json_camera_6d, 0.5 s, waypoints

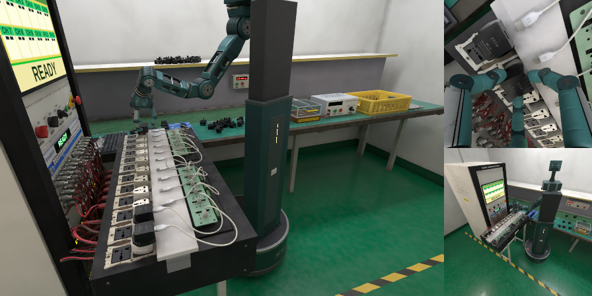R -363 -98 1089, -5 91 40, 75 30 -59, 36, tips 0 -28 151, 21 12 151, -23 13 152. Base. Camera 540, -2 -91 -41
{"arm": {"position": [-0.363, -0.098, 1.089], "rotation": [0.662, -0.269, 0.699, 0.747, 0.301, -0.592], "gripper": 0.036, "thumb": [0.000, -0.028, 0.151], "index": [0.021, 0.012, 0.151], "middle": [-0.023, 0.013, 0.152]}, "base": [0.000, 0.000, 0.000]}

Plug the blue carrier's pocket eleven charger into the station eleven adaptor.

{"arm": {"position": [-0.362, -0.083, 1.096], "rotation": [0.663, -0.271, 0.698, 0.747, 0.302, -0.592], "gripper": 0.021, "thumb": [-0.001, 0.000, 0.137], "index": [-0.006, -0.004, 0.135], "middle": [0.009, -0.013, 0.128]}, "base": [0.000, 0.000, 0.000]}
